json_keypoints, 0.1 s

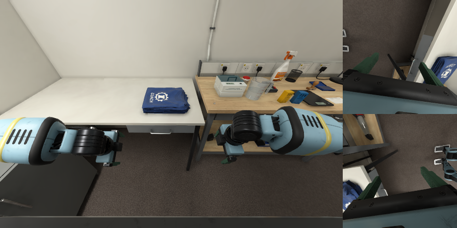R 416 -219 962, 24 0 -97, -97 -1 -24, 108. L 423 240 942, 44 0 -90, 90 -1 44, 110. Base. Head 0 42. Camera 139 0 1414, 74 0 -67, 0 -100 0
{"right": {"points": [386.9, -219.0, 1078.9, 478.3, -218.4, 978.1, 353.9, -220.2, 946.9]}, "left": {"points": [370.3, 240.5, 1049.4, 481.4, 239.4, 970.2, 364.7, 240.7, 913.0]}, "base": [0.0, 0.0, 0.000], "head": [0.001, 0.732]}

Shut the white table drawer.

{"right": {"points": [387.2, -219.2, 1078.8, 478.5, -218.8, 977.9, 354.1, -220.6, 946.8]}, "left": {"points": [370.2, 240.8, 1050.8, 480.7, 240.7, 970.8, 363.5, 241.3, 914.5]}, "base": [0.2, 0.0, 0.000], "head": [-0.001, 0.732]}
